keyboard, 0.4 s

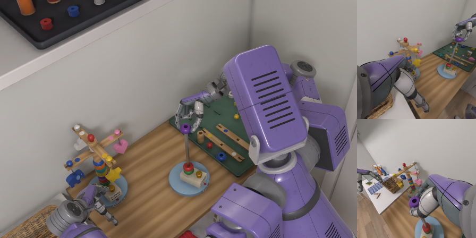R -40 1051 961, -29 68 -68, -91 2 41, 21, tips 15 21 124, 15 69 125, 7 45 63, -10 42 56. L -269 1077 684, 47 87 17, 35 0 -94, 96, tips 15 12 123, 21 -106 124, 4 -106 125, -13 -107 122. Base. Camera 1344, -4 72 69, 100 6 0

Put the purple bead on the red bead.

R> f46 x15
